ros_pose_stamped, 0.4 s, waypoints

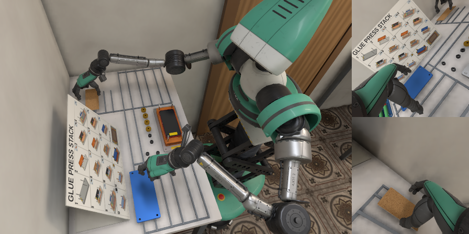R 733 -322 44, 0 1 -100, 100 4 0, 76, tips 14 1 124, 24 93 125, 6 92 125, -10 40 66, -22 39 60. L 496 191 119, -1 0 -100, -95 32 1, 96, tips 15 9 124, 24 -102 125, 7 -102 125, -10 -40 66, -21 -39 60. Base. Camera 585 576 948, -21 -59 -78, -97 25 6
right_pose: {position: {x: 0.7326, y: -0.3223, z: 0.0439}, orientation: {x: -0.694, y: -0.720, z: -0.002, w: 0.004}}
right_gripper: {position: 0.0765}
right_thumb: {thumb_x: 0.0145, thumb_y: 0.0010, thumb_z: 0.1241}
right_index: {index_x: 0.0237, index_y: 0.0926, index_z: 0.1254}
right_middle: {middle_x: 0.0064, middle_y: 0.0924, middle_z: 0.1251}
right_ring: {ring_x: -0.0100, ring_y: 0.0399, ring_z: 0.0658}
right_little: {little_x: -0.0216, little_y: 0.0392, little_z: 0.0595}
left_pose: {position: {x: 0.4958, y: 0.1907, z: 0.1193}, orientation: {x: 0.584, y: -0.812, z: -0.002, w: 0.006}}
left_gripper: {position: 0.0960}
left_thumb: {thumb_x: 0.0153, thumb_y: 0.0089, thumb_z: 0.1240}
left_index: {index_x: 0.0242, index_y: -0.1021, index_z: 0.1255}
left_middle: {middle_x: 0.0066, middle_y: -0.1024, middle_z: 0.1255}
left_ring: {ring_x: -0.0102, ring_y: -0.0401, ring_z: 0.0657}
left_little: {little_x: -0.0212, little_y: -0.0388, little_z: 0.0598}
base: {forward: 0.0000, left: 0.0000, turn_left: 0.000}

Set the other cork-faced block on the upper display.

right_pose: {position: {x: 0.7262, y: -0.3232, z: 0.0141}, orientation: {x: -0.715, y: -0.699, z: 0.000, w: 0.003}}
right_gripper: {position: 0.0769}
right_thumb: {thumb_x: 0.0146, thumb_y: 0.0011, thumb_z: 0.1241}
right_index: {index_x: 0.0237, index_y: 0.0928, index_z: 0.1253}
right_middle: {middle_x: 0.0064, middle_y: 0.0930, middle_z: 0.1251}
right_ring: {ring_x: -0.0100, ring_y: 0.0399, ring_z: 0.0656}
right_little: {little_x: -0.0214, little_y: 0.0394, little_z: 0.0593}
left_pose: {position: {x: 0.4958, y: 0.1907, z: 0.1194}, orientation: {x: 0.584, y: -0.812, z: -0.002, w: 0.006}}
left_thumb: {thumb_x: 0.0154, thumb_y: 0.0090, thumb_z: 0.1242}
left_index: {index_x: 0.0240, index_y: -0.1012, index_z: 0.1255}
left_middle: {middle_x: 0.0066, middle_y: -0.1025, middle_z: 0.1255}
left_ring: {ring_x: -0.0103, ring_y: -0.0400, ring_z: 0.0657}
left_little: {little_x: -0.0209, little_y: -0.0389, little_z: 0.0599}
base: {forward: -0.0002, left: 0.0000, turn_left: 0.000}
